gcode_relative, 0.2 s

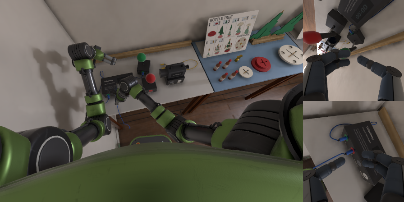R 471 206 124, 49 45 -74, 87 -25 42, 35, tips 0 -27 129, 12 26 130, -12 26 131. L 629 186 276, 25 -59 -77, 75 62 -23, 14, tips 0 17 129, 12 -15 131, -12 -14 131. Base. Camera 90 -4 894, 37 -3 -93, -9 -100 0

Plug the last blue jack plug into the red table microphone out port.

T1 G91 G1 X-4.2 Y-1.4 Z-7.1 A0.9 B4.9 C-6.2 S35.7
T2 G91 G1 X0.0 Y0.0 Z0.0 A0.0 B0.0 C0.0 S14.4
